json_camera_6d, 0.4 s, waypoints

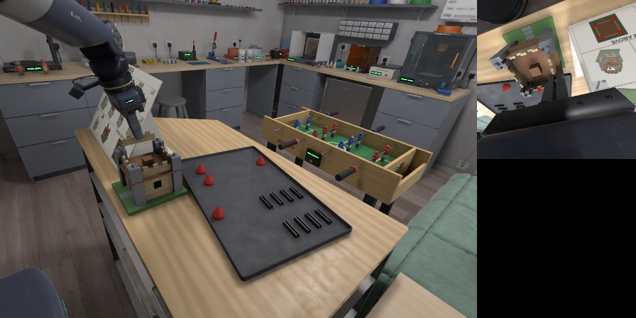R -261 -66 640, 10 79 60, -62 -42 66, 3. Base. Camera 429, 6 -87 -50
{"arm": {"position": [-0.261, -0.066, 0.640], "rotation": [-0.775, 0.442, -0.451, -0.623, -0.420, 0.659], "gripper": 0.003}, "base": [0.000, 0.000, 0.000]}

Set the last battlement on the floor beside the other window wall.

{"arm": {"position": [-0.261, -0.058, 0.644], "rotation": [-0.779, 0.444, -0.443, -0.617, -0.416, 0.668], "gripper": 0.000}, "base": [0.000, 0.000, 0.000]}
